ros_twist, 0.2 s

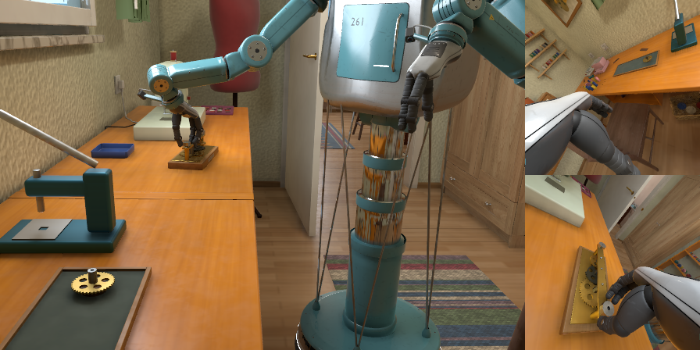R 385 -462 85, 0 -1 -100, -99 -13 0, 33, tips 15 23 124, 24 71 125, 7 71 125. L 407 318 269, 0 0 -100, -98 -19 0, 96, tips 15 12 123, 21 -106 124, 4 -106 125. Base. Camera 1175 748 413, -65 -70 -29, -74 67 2

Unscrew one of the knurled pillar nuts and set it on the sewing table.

right_twist: {linear: {x: 0.003, y: 0.003, z: -0.002}, angular: {x: 0.00, y: 0.00, z: 0.00}}
right_gripper: {position: 0.033}
right_thumb: {thumb_x: 0.000, thumb_y: 0.000, thumb_z: 0.000}
right_index: {index_x: 0.000, index_y: 0.000, index_z: 0.000}
right_middle: {middle_x: 0.000, middle_y: 0.000, middle_z: 0.000}
left_twist: {linear: {x: 0.000, y: 0.000, z: 0.000}, angular: {x: 0.00, y: 0.00, z: 0.00}}
left_gripper: {position: 0.096}
left_thumb: {thumb_x: 0.000, thumb_y: 0.000, thumb_z: 0.000}
left_index: {index_x: 0.000, index_y: 0.000, index_z: 0.000}
left_middle: {middle_x: 0.000, middle_y: 0.000, middle_z: 0.000}
cmd_vel: {linear: {x: 0.000, y: 0.000}, angular: {z: 0.00}}
